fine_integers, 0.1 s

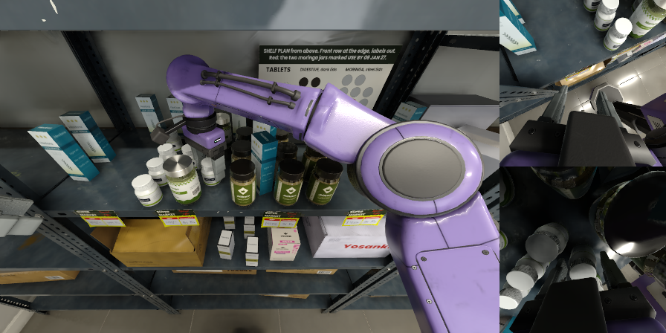R 471 105 1262, 0 0 -100, -64 -76 0, 64. L 303 396 1300, 44 -31 -85, -57 -82 0, 57. Base. Head 0 40. Camera 135 0 1552, 77 0 -64, 0 -100 0
47062,10502,126150,-29474,10761,55,6438,30264,39575,129992,27360,-8609,7883,5672,0,0,0,-2,6976

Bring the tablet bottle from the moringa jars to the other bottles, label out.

47037,10560,126183,-29480,10759,47,6437,30241,39603,130003,27360,-8608,7884,5672,15,0,-1,-1,6974
